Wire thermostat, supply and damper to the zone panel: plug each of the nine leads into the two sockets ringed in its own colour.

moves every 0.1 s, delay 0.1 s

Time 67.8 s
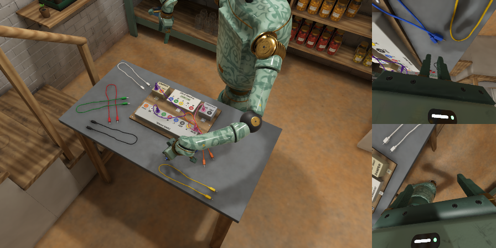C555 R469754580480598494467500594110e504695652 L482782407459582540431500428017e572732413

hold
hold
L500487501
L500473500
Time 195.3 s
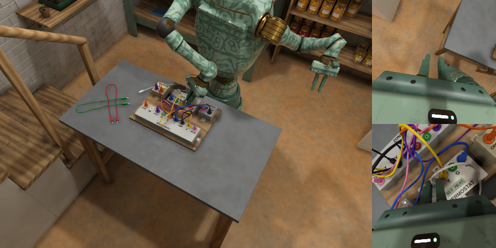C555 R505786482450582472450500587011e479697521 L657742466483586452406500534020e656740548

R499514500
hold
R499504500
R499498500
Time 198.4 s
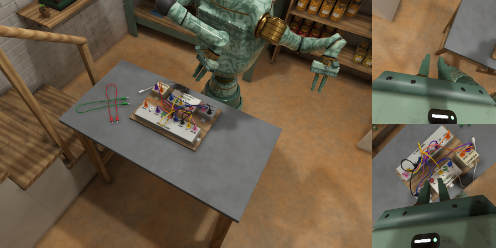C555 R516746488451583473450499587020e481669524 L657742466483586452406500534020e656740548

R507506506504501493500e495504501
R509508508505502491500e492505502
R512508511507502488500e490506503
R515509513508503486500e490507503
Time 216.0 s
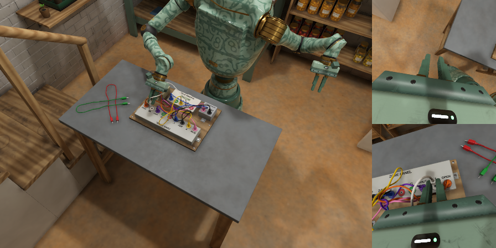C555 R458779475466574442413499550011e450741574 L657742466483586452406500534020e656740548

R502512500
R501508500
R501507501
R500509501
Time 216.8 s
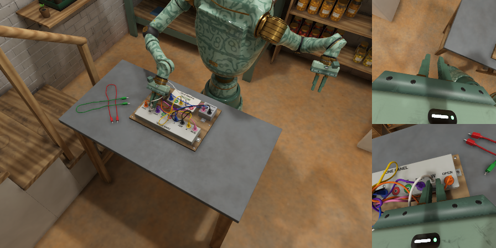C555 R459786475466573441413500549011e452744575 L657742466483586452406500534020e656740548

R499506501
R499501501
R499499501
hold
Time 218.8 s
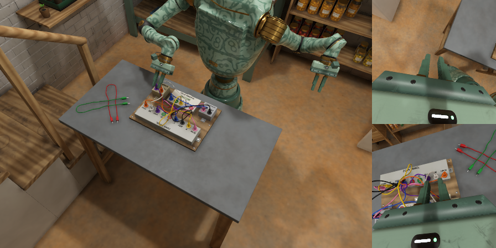C555 R465757488466574442413500550020e446736577 L657742466483586452406500534020e656740548

hold
hold
hold
B501499504
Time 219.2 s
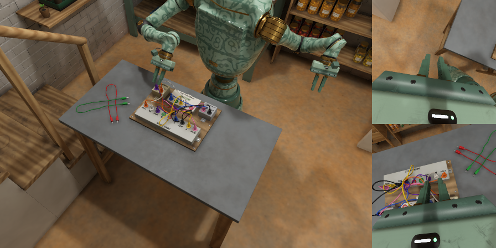C555 R466755488466574442414500550020e446736577 L657742466483586452406500534020e656740548

B504496516
B508492534
B513488550
B516485561
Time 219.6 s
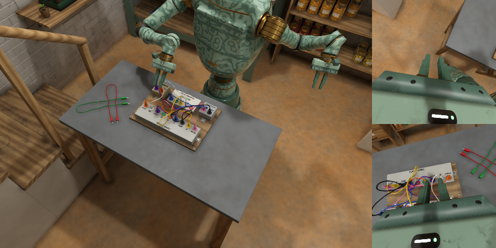C555 R469755479471574439409500542020e441736566 L661742474487586451403500526020e653740556

B517484566
B517484567
B516485562
B513488552
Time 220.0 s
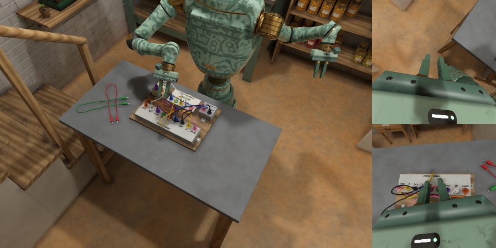C555 R477755461483574435403500524020e433736541 L667742493497586449400500507020e643740571

B509491536
B504495518
hold
hold
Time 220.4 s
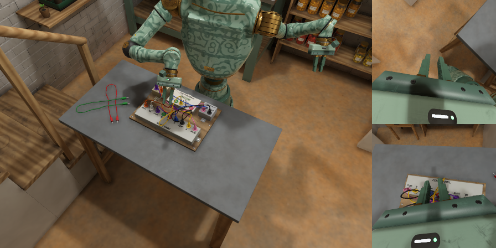C555 R481755455488574434402500518020e432736531 L668742500500586449400500500020e639740576

hold
hold
hold
hold
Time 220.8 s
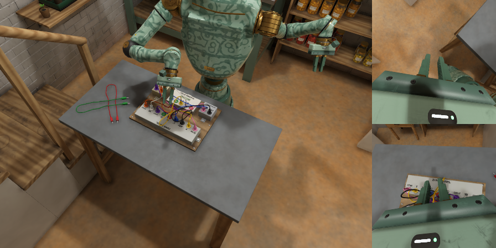C555 R481755455488574434402500518020e432736532 L668742499500586449400500500020e639740576

hold
hold
R496501502505505499500
R490501506511511497500
R480502511517517494500
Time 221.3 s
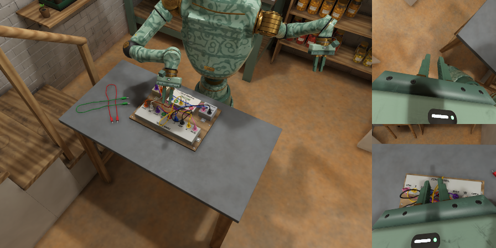C555 R479755456485579440403500525020e433735529 L668742499500586449400500500020e639740576

R471503516521523491503
R463504520523525489500
R457505523522526487500
R453506526521526484500
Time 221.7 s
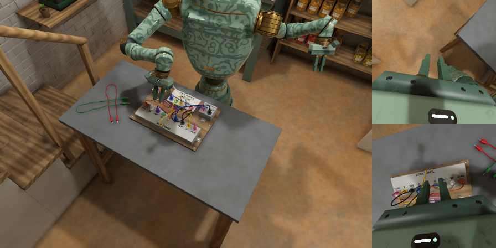C555 R467757462482593469415500552023e430729528 L668742499500586449400500500020e639740576

R451507527520525482500
R449508528518525480500
R448509529516525479504e483491531
R449510528513525478500e487496531
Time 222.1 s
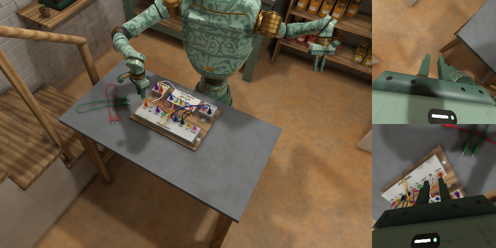C555 R442761475506600504444501583027e418719541 L668742499500586449400500500020e639740576

R450512528511525478500e489497528
R452514527509525476500
R455515525507525475500
R459518522505525475500
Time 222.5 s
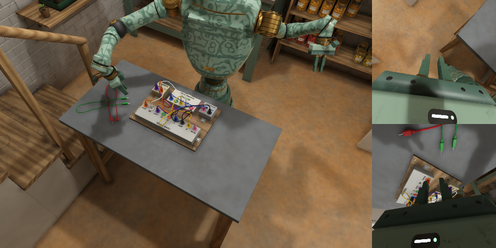C555 R422767486543590509479501598027e414718551 L668742499500586449400500500020e639740576

R465524520502524476503
R474536515500523477500
R484545510499520480500
R495542505499512489500
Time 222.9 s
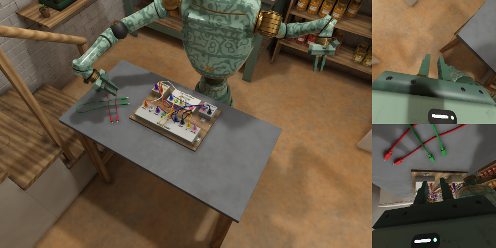C555 R411778492569572493510500600030e415722552 L668742499500586449400500500020e639740576

R501532502500504497500
R503518500
hold
hold
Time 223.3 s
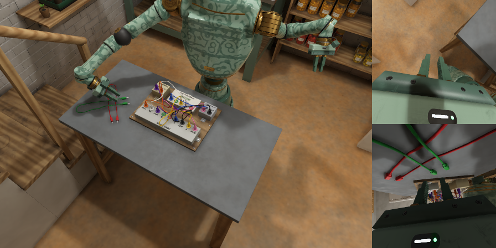C555 R411789493573567488517500599030e419728547 L668742499500586449400500500020e639740576

hold
R509502498
R518506496
R520513496
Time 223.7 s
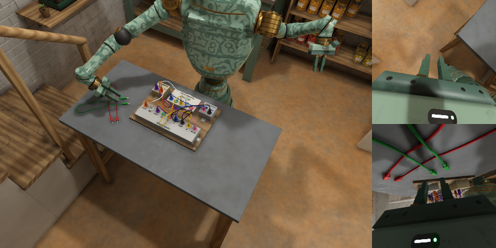C555 R414790492573568488516500599030e419729550 L668742499500586449400500500020e639740576

R516520496
R511521497
R506518498500501500500
R503512499
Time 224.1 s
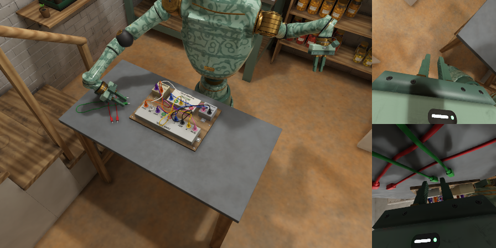C555 R419798491573567488516500599030e421733550 L668742499500586449400500500020e639740576

R500506500500500500470
R500507500
hold
R500507497
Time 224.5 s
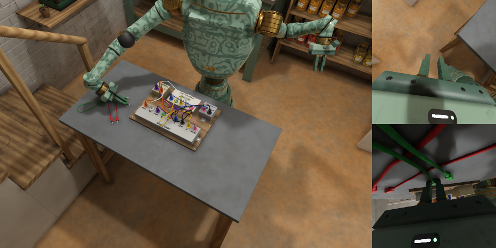C555 R420799492573567488516499599011e423734548 L668742500500586449400500500020e639740576

hold
hold
R500494497
R500478497
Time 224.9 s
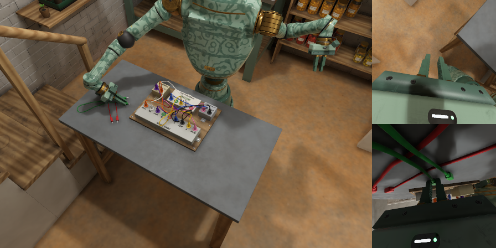C555 R420798491573567488517499599011e422733549 L668742500500586449400500500020e639740576

R501456498500498503500
R505442499500495506500
R511441495501490513500
R517447490502484519500
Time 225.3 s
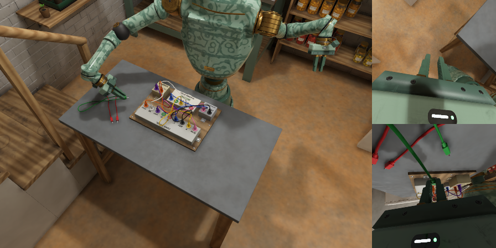C555 R422777490566575493509501600011e415724558 L668742500500586449400500500020e639740576

R524459486501481524500
R529470483499480526500
R532479481497479526500e504496475
R534485479496479526500
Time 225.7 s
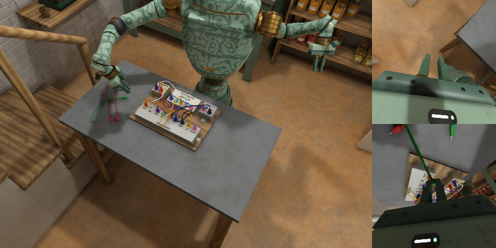C555 R433764483534594507480500598011e414718551 L668742499500586449400500500020e639740576

R536490478493480525500
R537493477491480524500
R538496477489480523500
R537499478488480523500e517511470
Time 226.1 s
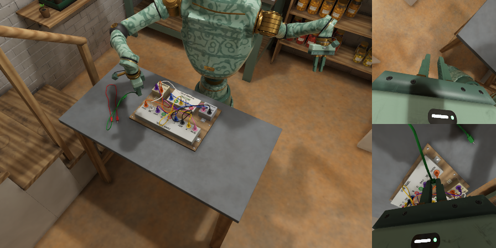C555 R449761474497600499452500587011e419718538 L668742499500586449400500500020e639740576

R536503479486480522500
R534506479484480521500
R531509481483480520500
R528514482481480519500
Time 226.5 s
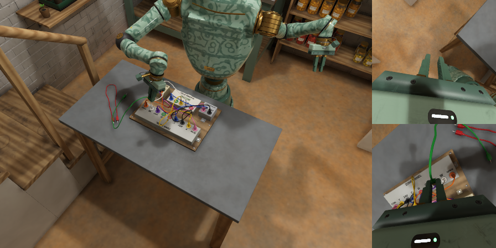C555 R462762466474593475431500572011e425724530 L668742499500586449400500500020e639740576

R522526486481481516500
R516536490482483513500
R509535495488489508500
R503528500495495503500
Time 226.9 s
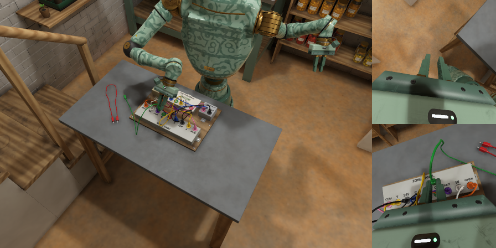C555 R471775460466575444414499551011e432739534 L668742499500586449400500500020e639740576

R502516505
R505507511501500500500
R507502514e501503503
R507501513e501502502
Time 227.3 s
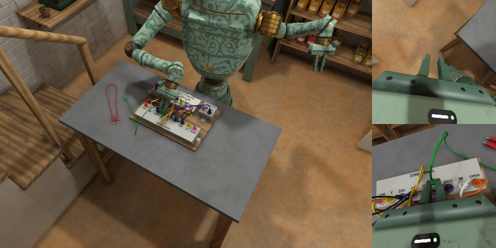C555 R473779463466575443414499550011e433740536 L668742499500586449400500500020e639740576

R504500508
hold
R500500501500500500500
R500500500
hold
R500499500
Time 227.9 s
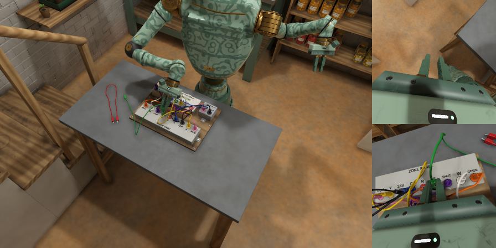C555 R474779466466575443414499550011e433741537 L668742499500586449400500500020e639740576

R500494500
R500490501
R500492501
hold
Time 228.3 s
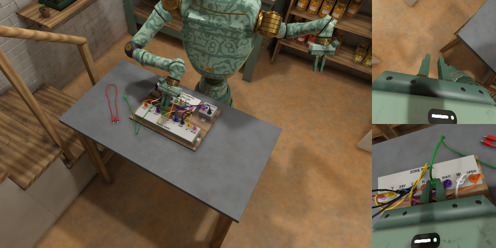C555 R474777466466575443414499550011e433741537 L668742499500586449400500500020e639740576

hold
hold
R501502500
R501505500
R501511501
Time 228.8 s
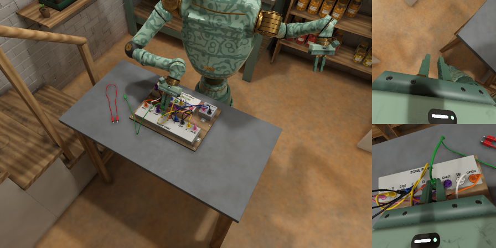C555 R475778466466575443414499550011e433741537 L668742499500586449400500500020e639740576

R500515501
R500513500
R500508500
R500506501
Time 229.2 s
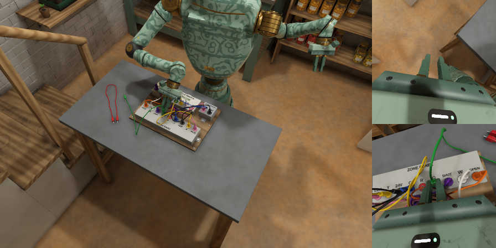C555 R475783466466575443414499550011e434742538 L668742499500586449400500500020e639740576

R500505501
hold
hold
hold
R500505500
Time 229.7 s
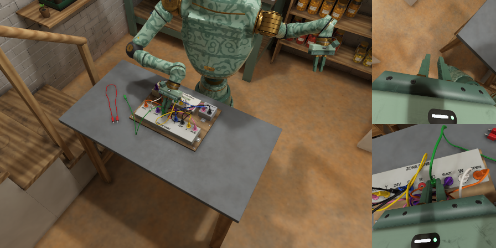C555 R475784466466575443414499550011e434743538 L668742499500586449400500500020e639740576

R500509500
R500513500
R499515500e500500499
R499515499
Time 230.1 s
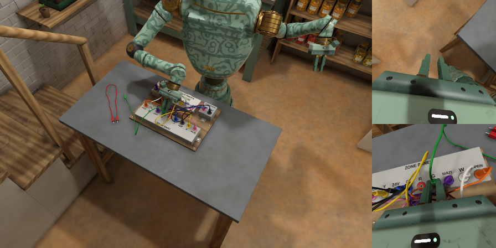C555 R475786466465574442414499551011e434743538 L668742500500586449400500500020e639740576

R499510500
R499505500
R500500500
R500499500
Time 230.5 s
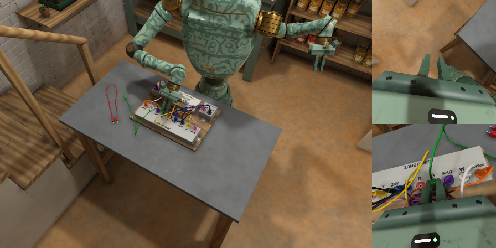C555 R475786466466574442414499550011e434743538 L668742499500586449400500500020e639740576

hold
hold
hold
R500498500
hold
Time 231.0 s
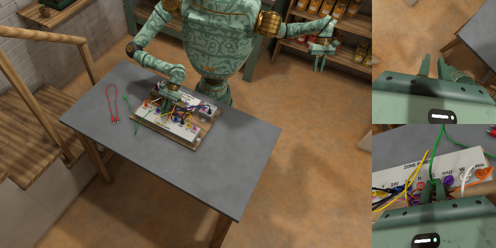C555 R475786466466575443414499550011e434743538 L668742499500586449400500500020e639740576

R500498500500500500510
R500498500500500500509
hold
hold
R501494503
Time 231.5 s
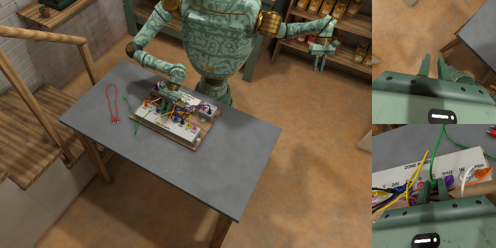C555 R475786466466575443414499550020e434743538 L668742499500586449400500500020e639740576

R504483509
R506469516504498498500
R503456523510493495500e486482500
R494456525518488492500
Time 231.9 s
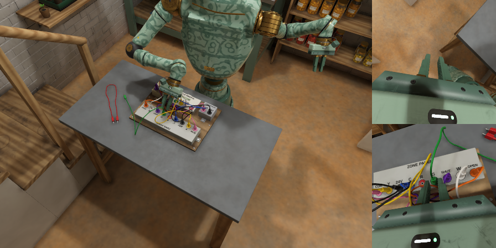C555 R476776471469578446412499548020e431740538 L668742499500586449400500500020e639740576

R481465523524485490500
R470476520527483489500
R462484519528483490500
R457489518529483492503
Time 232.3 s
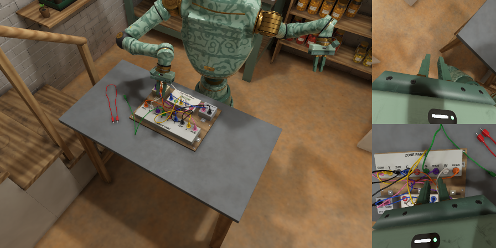C555 R467763480490595471404498526020e419723544 L668742499500586449400500500020e639740576

R454493517530482494500
R452496516530482496500
R451500516530483498500e499483487
R451504515530483500500e502482480
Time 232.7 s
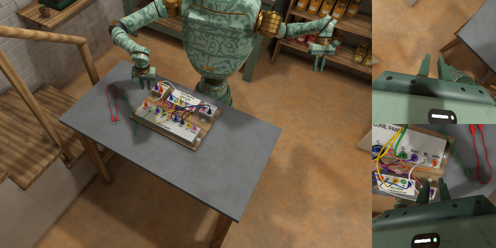C555 R450761486499600507400499503023e415715544 L668742499500586449400500500020e639740576

R453509514530483503500e504476475
R456515514529482505500e508477470
R460523514529482507500e513485467
R467535513526484508500e518502466
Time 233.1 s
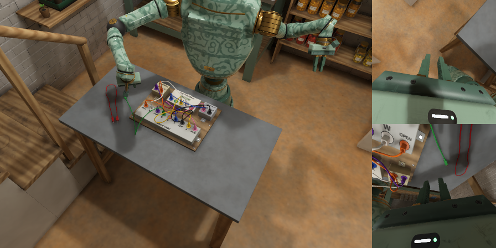C555 R430765492490588547403501478023e417707535 L668742499500586449400500500020e639740576

R476549510520488508500e522518471
R485550508512492506500e520528481
R492540506
R497525504
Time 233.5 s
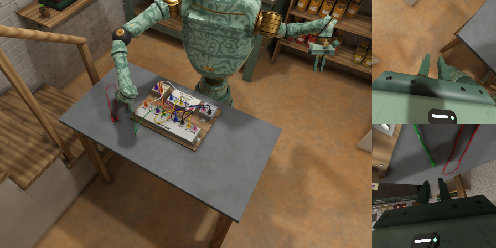C555 R420783496472568568408501461023e426713523 L668742499500586449400500500020e639740576

R499511501
hold
hold
hold
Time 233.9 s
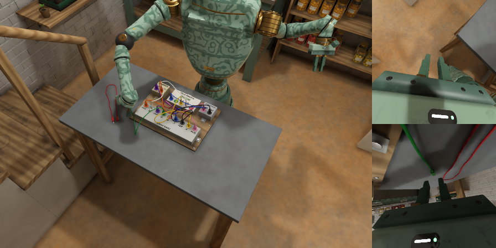C555 R419789497471568568408500460023e427717523 L668742499500586449400500500020e639740576

R497502509
R494505516
R493512518500499500500
R494518515
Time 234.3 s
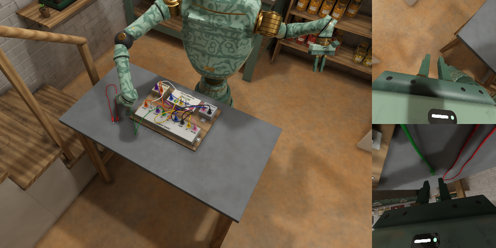C555 R418791501470568567409500460023e425719527 L668742499500586449400500500020e639740576

R497520510
R498517505500499500500
R499511502
R500506500500500500477
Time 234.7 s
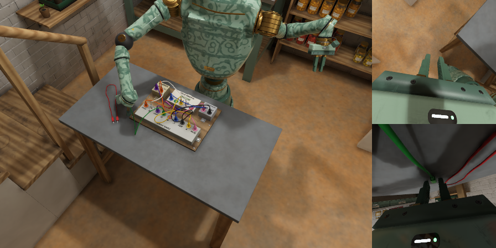C555 R416798505469568567409500458023e426723529 L668742499500586449400500500020e639740576

hold
hold
hold
hold
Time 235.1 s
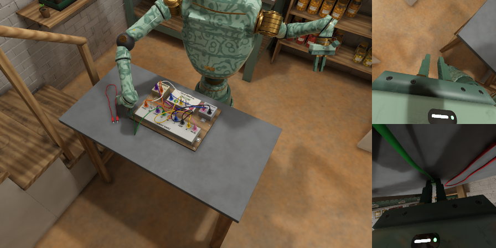C555 R417799505470567568409501459011e426723529 L668742500500586449400500500020e639740576

R498504500
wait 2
R498490500
R499473500498499500500
R502452499496495499500
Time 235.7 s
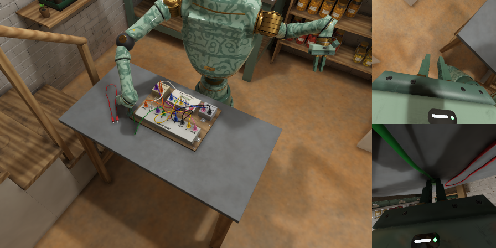C555 R416796505469568567409500458011e423719530 L668742499500586449400500500020e639740576

R508441500494489497500
R515443499490482493500
R521454497487475489500
R527465494486472487500
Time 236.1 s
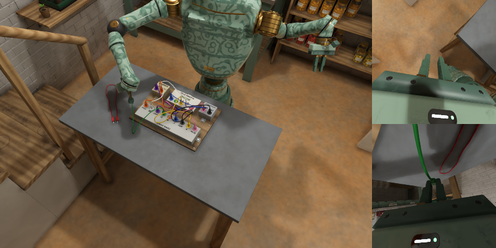C555 R421774504463578550420500440011e414705541 L668742499500586449400500500020e639740576

R532473493486471485500
R535480492487471483500e494505526
R538485492489471482500
R540489491491471481500
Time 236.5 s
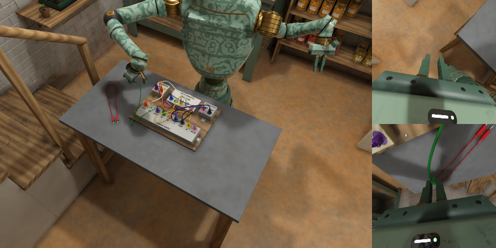C555 R434763501468593518451500413011e411705551 L668742499500586449400500500020e639740576

R542491490493470480500
R542493490495471480500
R542495490497471479500
R543497490499471478500
